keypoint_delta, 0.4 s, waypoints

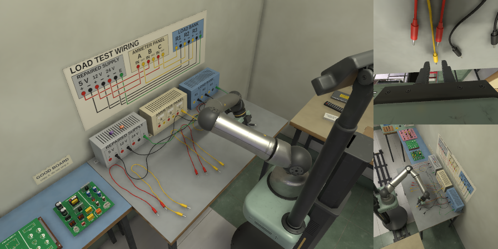R 326 1028 1046, 38 87 -32, 64 0 77, 26. Base. Camera 1868, -1 67 74, 100 1 0

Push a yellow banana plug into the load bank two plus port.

R506524496500500499500500499 B500500500
